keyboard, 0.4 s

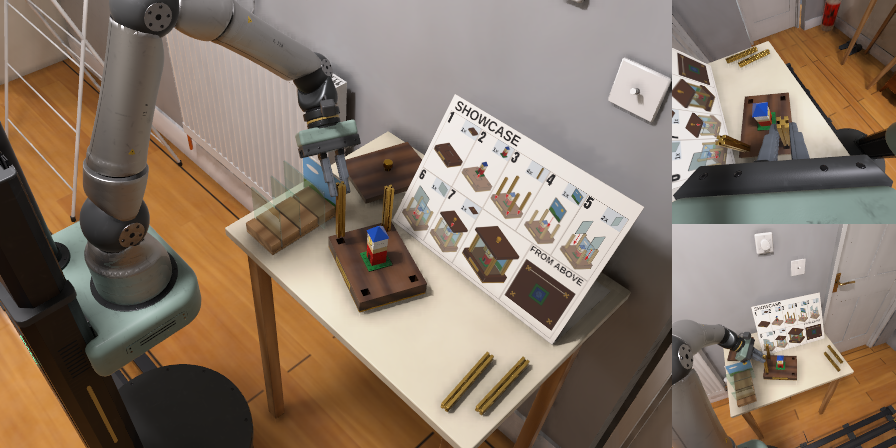R 12 873 923, 23 71 -66, -94 0 -33, 14. Camera 1850, 0 72 69, 100 -1 0

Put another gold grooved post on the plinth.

> d1 f9 w3 x14
